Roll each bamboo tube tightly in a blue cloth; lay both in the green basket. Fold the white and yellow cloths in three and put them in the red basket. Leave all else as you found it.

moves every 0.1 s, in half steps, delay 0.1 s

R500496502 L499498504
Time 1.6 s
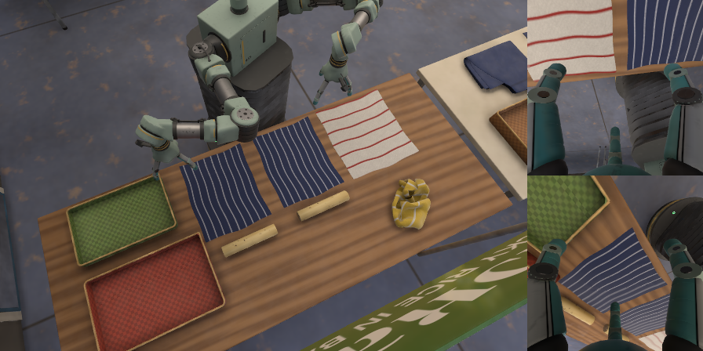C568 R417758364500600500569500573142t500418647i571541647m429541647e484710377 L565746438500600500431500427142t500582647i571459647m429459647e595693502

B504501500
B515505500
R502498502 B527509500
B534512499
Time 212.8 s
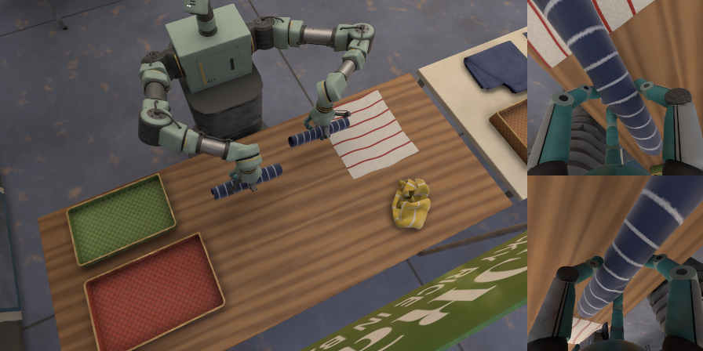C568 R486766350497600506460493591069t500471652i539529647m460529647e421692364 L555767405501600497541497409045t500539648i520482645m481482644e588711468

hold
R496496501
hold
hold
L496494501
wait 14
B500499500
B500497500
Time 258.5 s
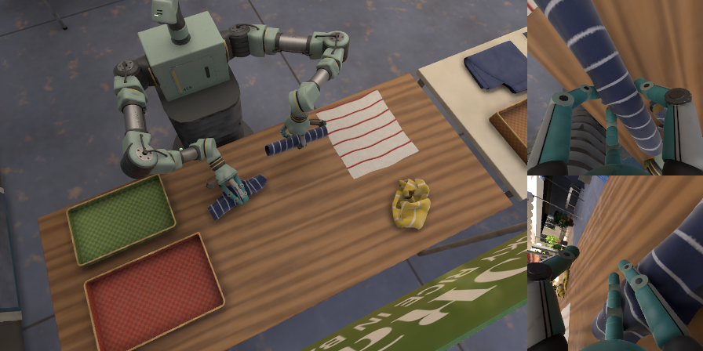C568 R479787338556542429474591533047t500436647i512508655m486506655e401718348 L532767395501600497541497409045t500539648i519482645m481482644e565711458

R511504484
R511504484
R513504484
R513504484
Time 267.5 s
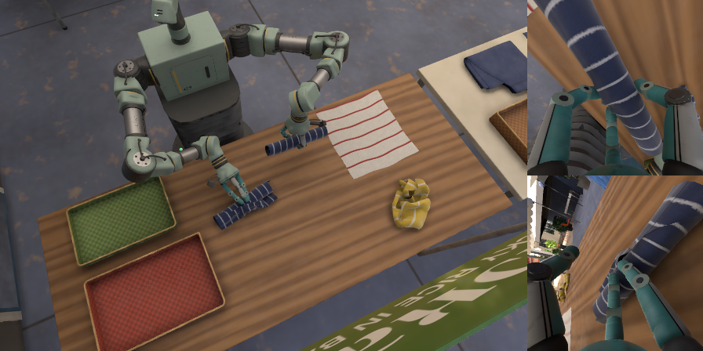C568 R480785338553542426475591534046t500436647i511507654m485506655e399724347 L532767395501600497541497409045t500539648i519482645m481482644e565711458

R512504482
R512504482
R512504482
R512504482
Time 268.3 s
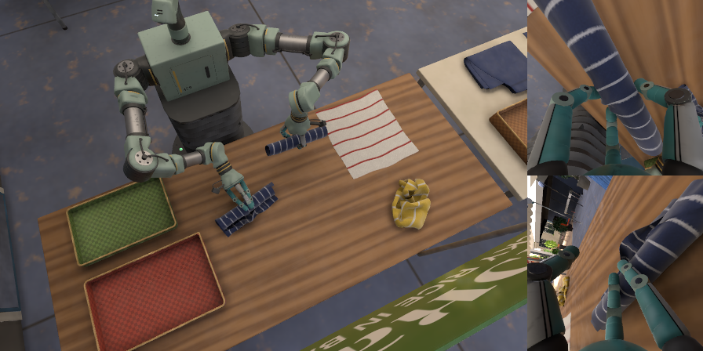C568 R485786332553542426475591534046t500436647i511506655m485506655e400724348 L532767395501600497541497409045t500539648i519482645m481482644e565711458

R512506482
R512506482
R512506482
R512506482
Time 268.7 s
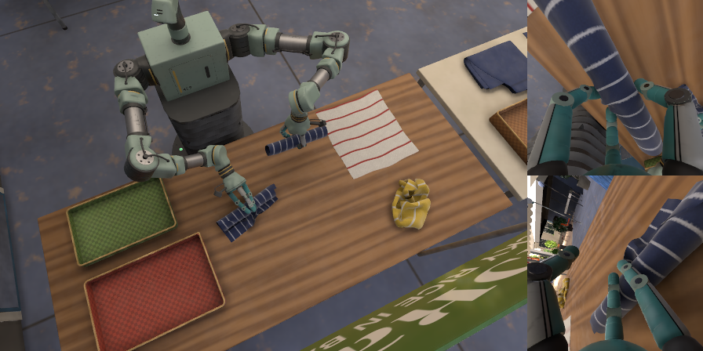C568 R487786329553542426475591534046t500436647i511506655m485505655e401723348 L532767395501600497541497409045t500539648i519482645m481482644e565711458

R509506483
R509504483
R510506481
R512506482
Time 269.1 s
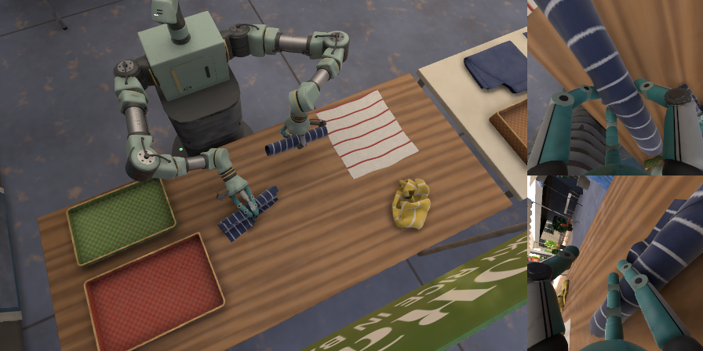C568 R489786326553542426475591534046t500436647i511506655m485505655e402723348 L532767395501600497541497409045t500539648i519482645m481482644e565711458

R512506482
R512506482
R511506484
R511506484
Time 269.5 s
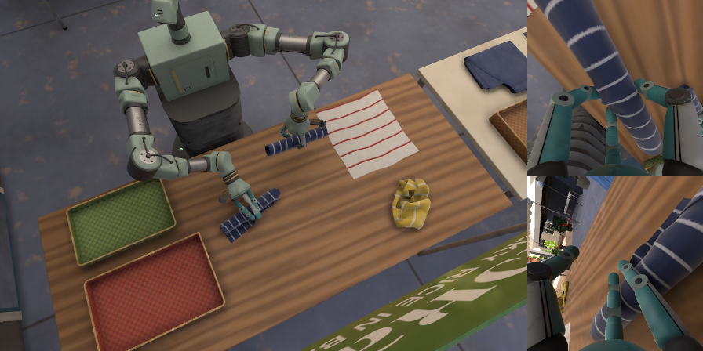C568 R491787323553542426475591534046t500436647i511507655m485505655e403723348 L532767395501600497541497409045t500539648i519482645m481482644e565711458

R511504484
R512504482
R512504482
R512506482
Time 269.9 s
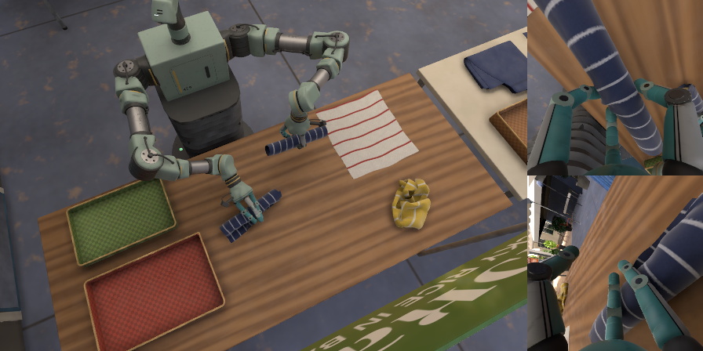C568 R493787320553543427475590534046t500436647i512507655m486506655e405724349 L532767395501600497541497409045t500539648i519482645m481482644e565711458

R512504482
R512506482
R512506482
R511504484
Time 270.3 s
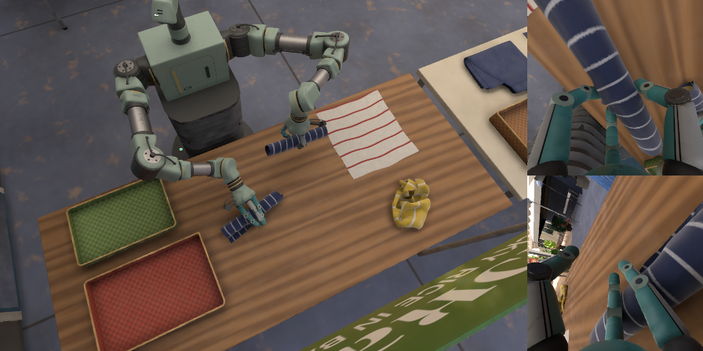C568 R496788317553543427475590534047t500436647i512508655m485507655e406724349 L532767395501600497541497409045t500539648i519482645m481482644e565711458

R511506484
R512506482
R512506482
R512504482
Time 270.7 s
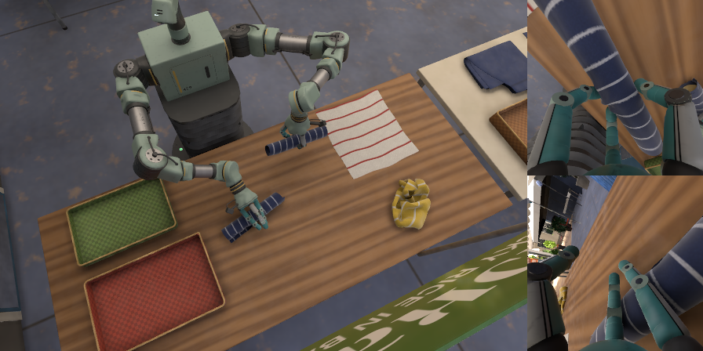C568 R498788314553543427475590535047t500436647i512508655m485507655e408724350 L532767395501600497541497409045t500539648i519482645m481482644e565711458

R511504484
R511504484
R512504482
R512504482
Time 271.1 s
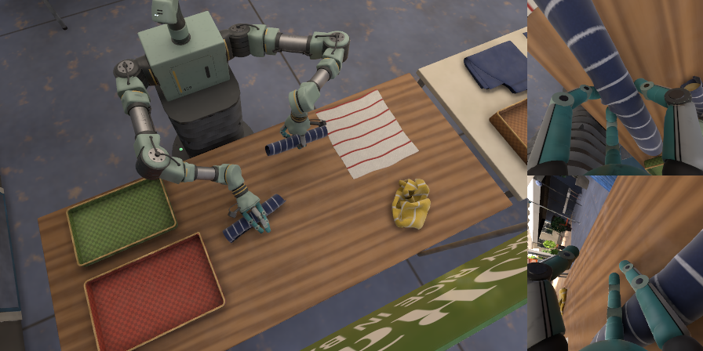C568 R500789311553543427475590535048t500436647i512509655m485507655e410725350 L532767395501600497541497409045t500539648i519482645m481482644e565711458

R512504482
R512504482
R512504482
R509504485
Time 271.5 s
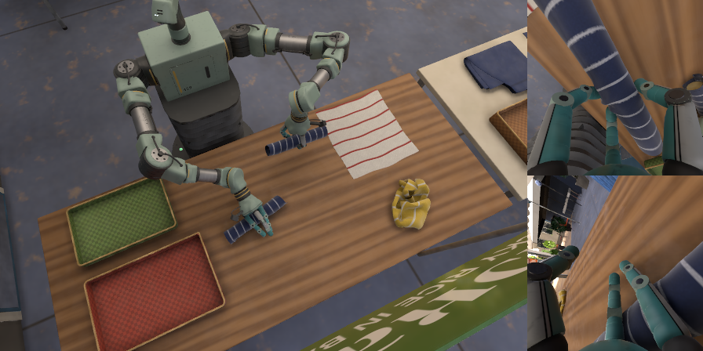C568 R502790307553543427475590535048t500436647i512510655m485507655e411726351 L532767395501600497541497409045t500539648i519482645m481482644e565711458

hold
hold
hold
hold
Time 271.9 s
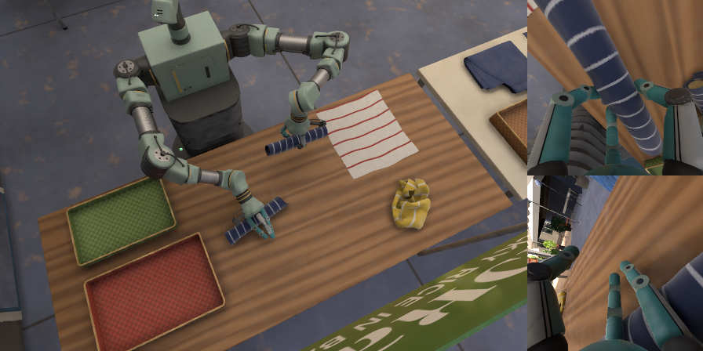C568 R504790306553543427475590535048t500436647i512511655m485507655e413727352 L532767395501600497541497409045t500539648i519482645m481482644e565711458

R495484503
R493470505
R493456507
R491448506i501501500
R492448509498498498500
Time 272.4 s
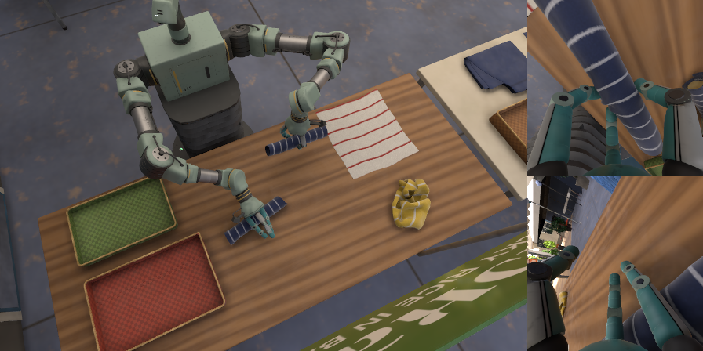C568 R503787306553543427475590535049t500436647i512512655m485508655e412725351 L532767395501600497541497409045t500539648i519482645m481482644e565711458

R492454509
hold
hold
hold
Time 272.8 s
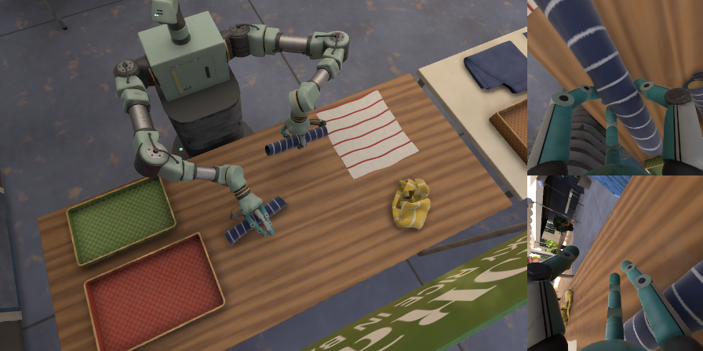C568 R503781307554542427475591534050t500436647i513512655m485508655e410720351 L532767395501600497541497409045t500539648i519482645m481482644e565711458

hold
R493490505506500503500
R490482510511500508500
R484472517520500514500
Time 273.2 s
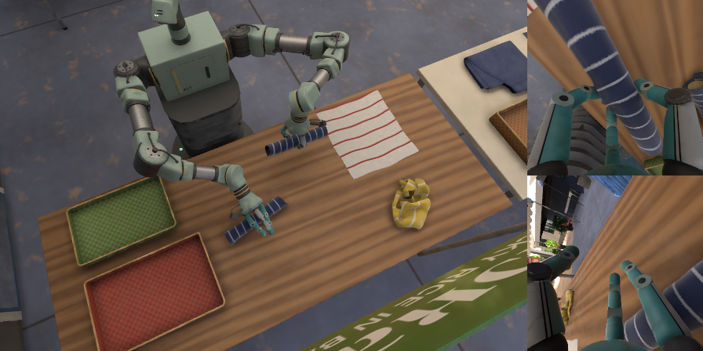C568 R502780307554543427475590535050t500436647i513512655m485508655e410719351 L532767395501600497541497409045t500539648i519482645m481482644e565711458

R481464523525500519500
R479460526530500522500e500426512
R476460528532500524500e498434512
R476468528534500525500e499442514
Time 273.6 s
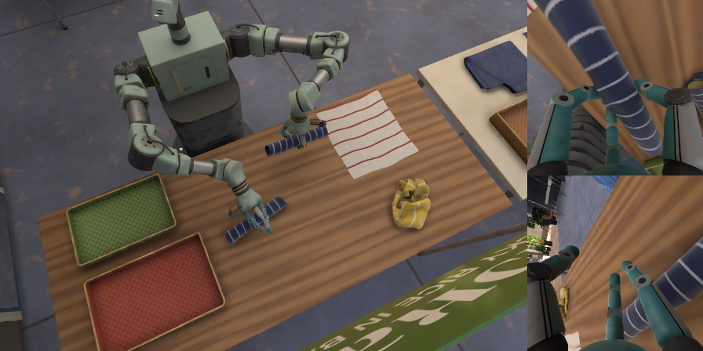C568 R500775310549557434466582546050t500436647i513512655m485508655e409709352 L532767395501600497541497409045t500539648i519482645m481482644e565711458

R476474528536500527500e505446517
R478482528536500525500
R478486528536500527500
R478492528536500525500
